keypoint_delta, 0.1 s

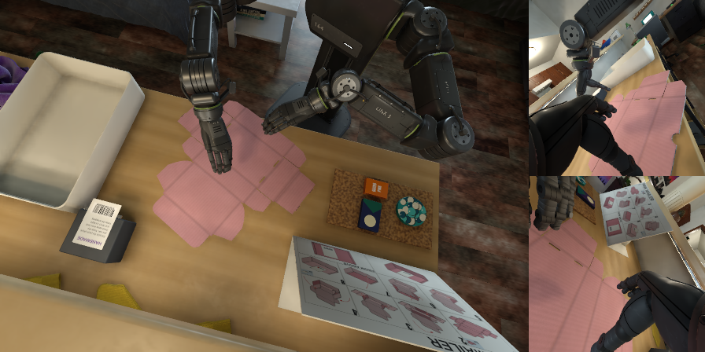R -84 594 253, -21 97 -13, 50 0 -86, 81, tips 13 -11 103, 18 89 104, 3 90 105, -11 90 102, -24 88 86. L 86 603 353, -26 96 -9, 93 27 26, 81, tips 13 11 103, 18 -89 104, 3 -89 105, -11 -90 103, -23 -88 86. Base. Camera 711, 6 95 31, 100 -6 0

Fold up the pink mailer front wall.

R500499498497499498499500499t500500500i500500500m500500500r500499500l500500500 L501490527502500503502502503t500500500i500500500m500500500r500500500l500500500 B500500500
